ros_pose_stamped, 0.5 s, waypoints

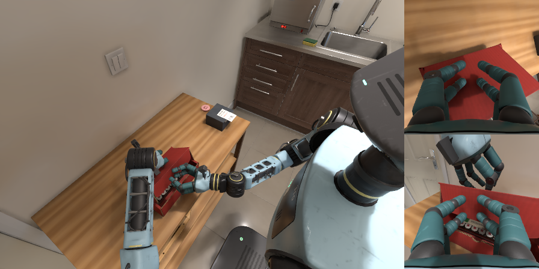R 462 41 148, 91 40 -11, 41 -91 0, 18, tips 18 -17 131, 19 17 131, -19 17 131, -19 -17 131. L 558 45 158, 33 -36 -87, -32 -91 25, 20, tips 18 18 131, 19 -18 131, -19 -18 131, -19 18 131. Base. Camera 194 278 789, 36 -55 -75, -83 -56 2
right_pose: {position: {x: 0.4620, y: 0.0408, z: 0.1485}, orientation: {x: -0.731, y: -0.154, z: -0.651, w: 0.139}}
right_gripper: {position: 0.0180}
right_thumb: {thumb_x: 0.0185, thumb_y: -0.0173, thumb_z: 0.1306}
right_index: {index_x: 0.0186, index_y: 0.0169, index_z: 0.1309}
right_middle: {middle_x: -0.0186, middle_y: 0.0171, middle_z: 0.1309}
right_ring: {ring_x: -0.0186, ring_y: -0.0170, ring_z: 0.1310}
left_pose: {position: {x: 0.5581, y: 0.0448, z: 0.1575}, orientation: {x: 0.958, y: -0.133, z: 0.197, w: 0.160}}
left_gripper: {position: 0.0196}
left_thumb: {thumb_x: 0.0185, thumb_y: 0.0179, thumb_z: 0.1309}
left_index: {index_x: 0.0186, index_y: -0.0178, index_z: 0.1311}
left_middle: {middle_x: -0.0186, middle_y: -0.0182, middle_z: 0.1305}
left_ring: {ring_x: -0.0186, ring_y: 0.0175, ring_z: 0.1311}
base: {forward: 0.0000, left: 0.0000, turn_left: 0.000}

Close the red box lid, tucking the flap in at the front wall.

right_pose: {position: {x: 0.4413, y: 0.0268, z: 0.1185}, orientation: {x: -0.740, y: -0.150, z: -0.642, w: 0.131}}
right_gripper: {position: 0.0188}
right_index: {index_x: 0.0186, index_y: 0.0177, index_z: 0.1313}
right_middle: {middle_x: -0.0186, middle_y: 0.0217, middle_z: 0.1320}
right_ring: {ring_x: -0.0186, ring_y: -0.0163, ring_z: 0.1305}
left_pose: {position: {x: 0.5220, y: 0.0445, z: 0.1375}, orientation: {x: 0.938, y: -0.189, z: 0.267, w: 0.117}}
left_gripper: {position: 0.0191}
left_thumb: {thumb_x: 0.0184, thumb_y: 0.0185, thumb_z: 0.1310}
left_index: {index_x: 0.0186, index_y: -0.0178, index_z: 0.1303}
left_middle: {middle_x: -0.0186, middle_y: -0.0187, middle_z: 0.1304}
left_ring: {ring_x: -0.0186, ring_y: 0.0187, ring_z: 0.1310}
base: {forward: 0.0001, left: 0.0003, turn_left: 0.000}
